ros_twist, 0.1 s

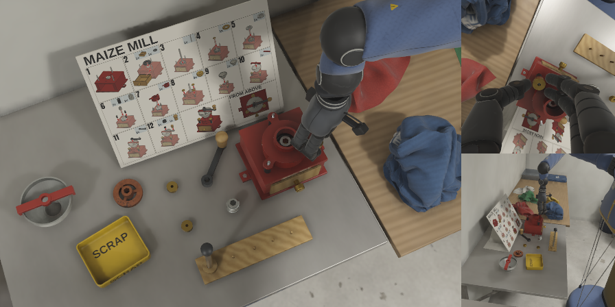R 588 -334 144, 0 0 -100, -28 96 0, 25, tips 0 -24 177, 15 23 178, -15 23 178. Base. Camera 249 66 1213, 35 -19 -92, -50 -86 -1

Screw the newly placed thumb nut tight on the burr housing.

twist: {linear: {x: 0.000, y: 0.000, z: 0.000}, angular: {x: 0.01, y: 0.01, z: 1.84}}
gripper: {position: 0.025}
thumb: {thumb_x: 0.000, thumb_y: 0.000, thumb_z: 0.000}
index: {index_x: 0.000, index_y: 0.000, index_z: 0.000}
middle: {middle_x: 0.000, middle_y: 0.000, middle_z: 0.000}
cmd_vel: {linear: {x: 0.000, y: 0.000}, angular: {z: 0.00}}
